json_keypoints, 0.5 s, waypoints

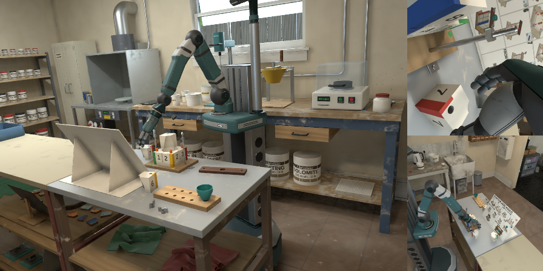R 520 -64 918, 14 -46 -88, 86 49 -12, 72, tips 16 3 125, 24 90 126, 6 90 126. Base. Camera 1182 1421 1346, -55 -79 -26, -81 59 -8
{"arm": {"points": [503.4, -9.1, 1023.2, 480.2, -86.4, 923.3, 559.1, -41.3, 912.1], "thumb": [15.5, 3.4, 124.7], "index": [23.8, 89.7, 125.9], "middle": [6.4, 90.3, 125.6]}, "base": [0.0, 0.0, 0.000]}

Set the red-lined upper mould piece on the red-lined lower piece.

{"arm": {"points": [501.7, -10.4, 983.5, 478.2, -87.7, 883.7, 557.4, -42.6, 872.3], "thumb": [15.6, 3.4, 124.7], "index": [23.7, 89.7, 125.8]}}
